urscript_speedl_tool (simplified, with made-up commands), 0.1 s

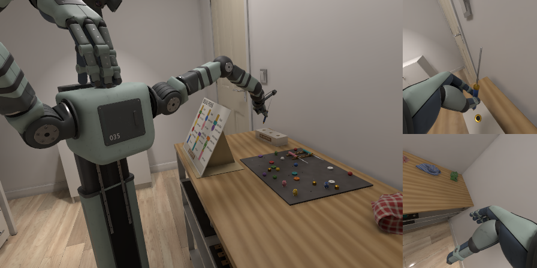R -148 15 373, 0 100 0, 70 0 -71, 81, tips 13 -10 103, 18 89 104, 3 90 105, -11 90 102. L 327 350 1448, 47 86 18, 28 4 -96, 0, tips 13 -31 104, 13 -49 105, 5 -38 53, -8 -36 47. Base. Camera 482, -3 28 96, 100 9 0

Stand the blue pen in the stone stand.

right: speedl(in_tool([0.000, 0.000, 0.000, 0.00, 0.00, 0.00]), a=5)
right: rq_move(0)
right: set_thumb([0.000, 0.000, 0.000])
right: set_index([0.000, 0.000, 0.000])
right: set_middle([0.000, 0.000, 0.000])
right: set_ring([0.000, 0.000, 0.000])
left: speedl(in_tool([-0.029, 0.001, 0.053, -0.04, 0.05, -0.06]), a=5)
left: rq_move(255)
left: set_thumb([0.000, 0.000, 0.000])
left: set_index([0.000, 0.000, 0.000])
left: set_middle([0.000, 0.000, 0.000])
left: set_ring([0.000, 0.000, 0.000])
set_base([0.000, 0.000, 0.00])
